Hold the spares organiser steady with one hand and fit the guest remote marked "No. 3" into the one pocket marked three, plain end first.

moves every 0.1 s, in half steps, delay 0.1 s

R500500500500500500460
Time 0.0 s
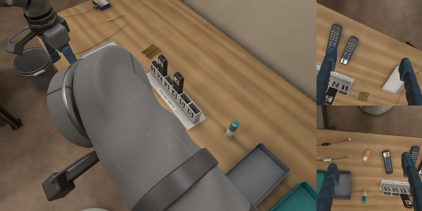C558 R487606277500600500423500564124e533551207 L432624357500600500423500564124e351573367

R502500502500502502460 L505502495
R509502502501506504460 L512504489500500500491
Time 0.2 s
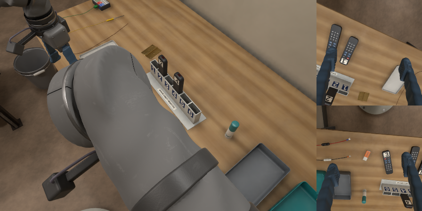C558 R487606277500600500423500564124e533551207 L432624357500600500423500564124e351573367

R513504503500516508460 L529510475
R517506504501528512460 L546518459500500500486
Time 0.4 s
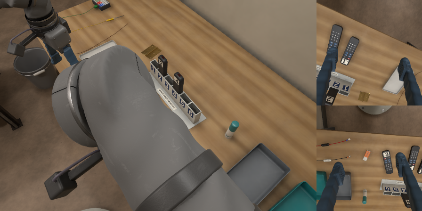C558 R488607277498600500426498567083e533552207 L434624356500600500423500564115e353573367

R522508505500542518467 L565526442
R526508506501552522500 L580532427500498500491
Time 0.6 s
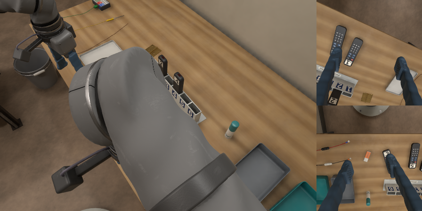C558 R489607278495600501431496572054e533553206 L438626353500600500423500564106e355574367

R528510508502558526500 L590536418e606514497
R531508509502560526500 L596540415500498500491e612520489
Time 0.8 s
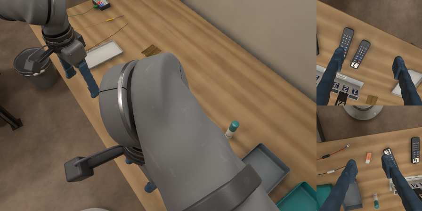C558 R492608278486599503448490585050e535559202 L447629344500600500423499563097e367574367

R531508509502562528500 L596544415500498498500
R531508509502562528500 L594548415500496498491
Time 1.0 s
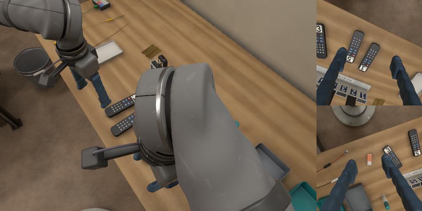C558 R495609279479598507465486593050e537563198 L455633337499600500422499563088e378576366

R531510509502562528500 L592552416
R531508509502562528500 L592556416500496498492e607534466
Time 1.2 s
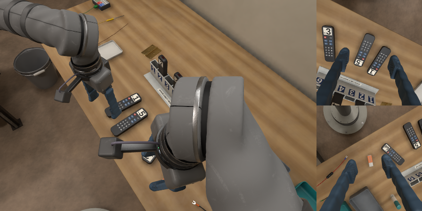C558 R497609280472595512484483597050e537567194 L463637330499600500421499562079e387578364

R529508510502558526500 L588560419e604544460
R526506508501552522500 L587566421500496498491
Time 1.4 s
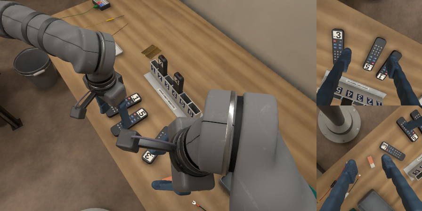C558 R500610281467593517503483598050e538571190 L471642323499600500421499561071e397581360

R522506507502540518500 L582576426
R518504506501528512500 L577586431500496498500
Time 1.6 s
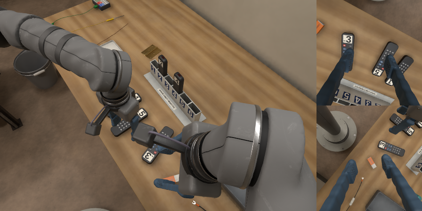C558 R502610282465591522517483597050e538573187 L478648316499600500420499560062e405585356

R513504503502516508500 L563592445
L546592459500496498500e542568460
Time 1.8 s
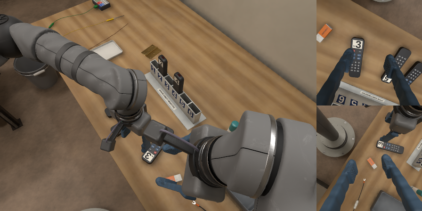C558 R503611282464590524523483596050e538574187 L483654312499600500420499560062e409587354

L527578475e521562473
L513558487
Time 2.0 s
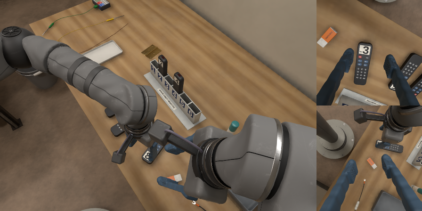C558 R504611282463589525525483595050e538575186 L487663308499600500419499559062e414595348

L505536497
R500500500
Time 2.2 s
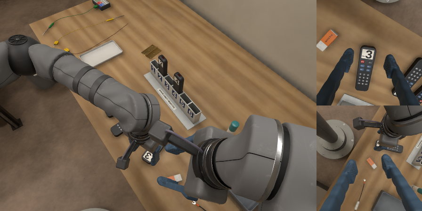C558 R504611282463589526525483595050e538575185 L487667307499600500419499559062e415598347

hold
L500502500
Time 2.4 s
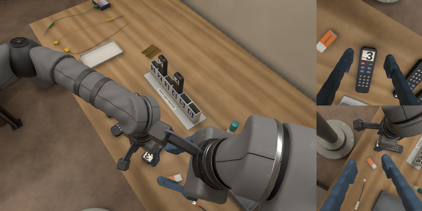C558 R504611282463589526525483595050e538575185 L488668307500600500419500559062e414599347

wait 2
L500504500500500500495
L500512500
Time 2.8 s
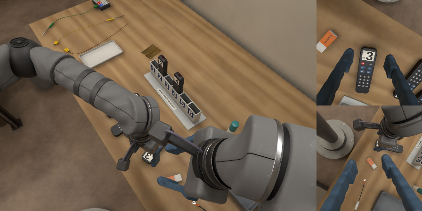C558 R504611282463589526525483595050e538575185 L488668307500600500419500559062e414599347

L500526502
L500538500
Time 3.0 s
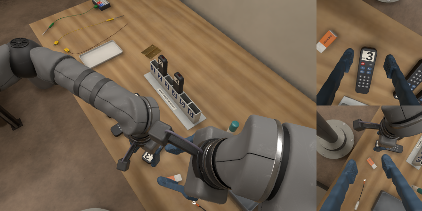C558 R504611282463589526525483595050e538575185 L488669307500600500419500559059e414599347

L500546500
L500546500
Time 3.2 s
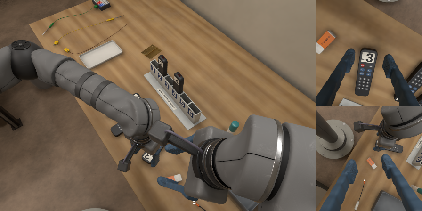C558 R504611282463589526525483595050e538575185 L488673307499600500419500559057e414603346

L500538500
L500528500
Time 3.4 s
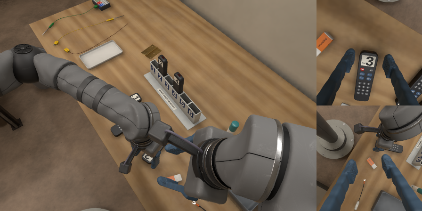C558 R504611282463589526525483595050e538575185 L488676307500600500419500559057e414604346

hold
L500506500
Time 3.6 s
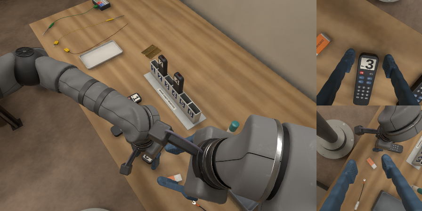C558 R504611282463589526525483595050e538575185 L488679307500600500419500559057e414606345

hold
L500502500500500500460
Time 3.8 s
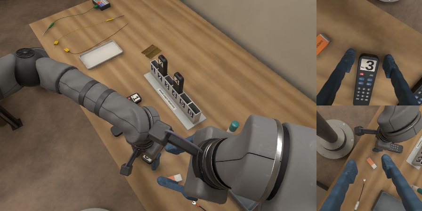C558 R504611282463589526525483595050e538575185 L488679307500600500419500559057e414606345

L500500500500500500460
L500500500500500500460
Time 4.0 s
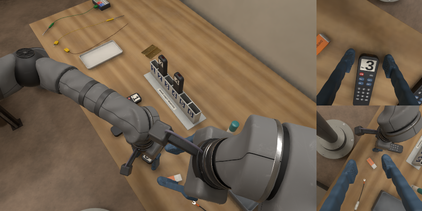C558 R504611282463589526525483595050e538575185 L488679307500600500419500559055e414606345

L500500500500500500460
L500500500500500500490
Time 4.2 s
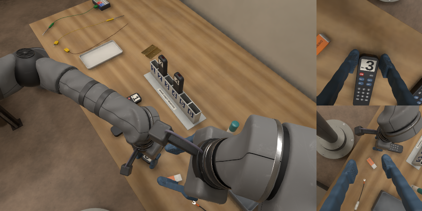C558 R504611282463589526525483595050e538575185 L488679307500600500419500559041e414606345

L500500500500500500490
L500500500500500500490
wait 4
L500490500
L500476502500498498500
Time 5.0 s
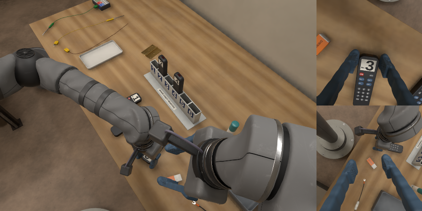C558 R504611282463589526525483595050e538575185 L488679307500600500419500559040e414606345

L499450506497496495500
L500428510490492490500
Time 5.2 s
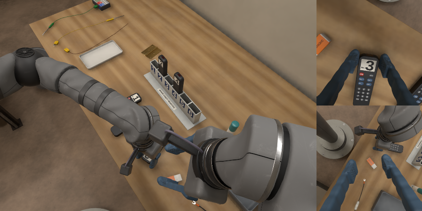C558 R504611282463589526525483595050e538575185 L488677307500600499419500558040e413604347

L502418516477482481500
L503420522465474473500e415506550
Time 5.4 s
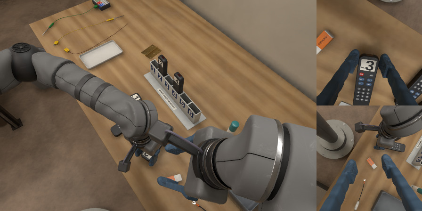C558 R504611282463589526525483595050e538575185 L488671308504600496417505556040e410601350

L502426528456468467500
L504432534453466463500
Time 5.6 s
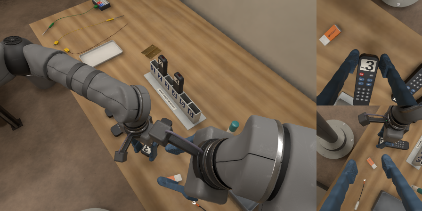C558 R504611282463589526525483595050e538575185 L488665310510599489415514550040e406602352

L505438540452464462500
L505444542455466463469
